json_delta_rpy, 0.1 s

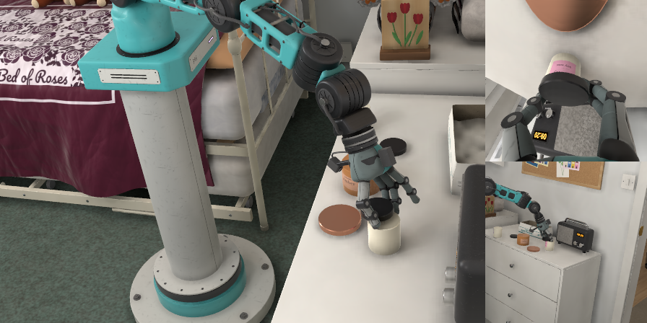R 669 -439 68, 36 -34 -87, 42 89 -18, 46, tips 0 -35 121, 19 23 122, 0 26 123, -19 67 121. Camera 802 -1330 825, -33 76 -56, 94 31 -14

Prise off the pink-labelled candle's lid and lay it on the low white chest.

{"arm": {"position": {"x": -0.4, "y": 0.6, "z": 1.5}, "rotation": {"roll": 0.5, "pitch": -0.1, "yaw": -0.2}, "grip": 0.65, "thumb": {"thumb_x": 0.0, "thumb_y": -4.2, "thumb_z": 0.0}, "index": {"index_x": 0.0, "index_y": 5.9, "index_z": 0.5}, "middle": {"middle_x": 0.0, "middle_y": 4.9, "middle_z": 0.0}, "ring": {"ring_x": 0.0, "ring_y": 5.0, "ring_z": -2.9}}}
